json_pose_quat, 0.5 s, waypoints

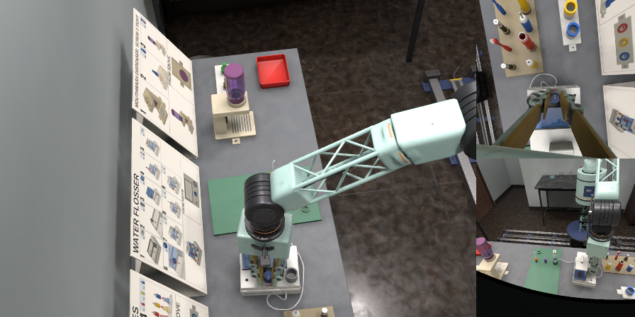R 1075 -28 83, 1 5 -100, 96 -27 -1, 26. Camera 1123 667 1546, 0 -59 -81, -99 9 -6
{"arm": {"position": [1.075, -0.028, 0.083], "rotation": [0.018, -0.796, -0.605, -0.018], "gripper": 0.026}}

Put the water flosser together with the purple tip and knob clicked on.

{"arm": {"position": [1.075, -0.028, 0.082], "rotation": [0.019, -0.794, -0.607, -0.020], "gripper": 0.041}}
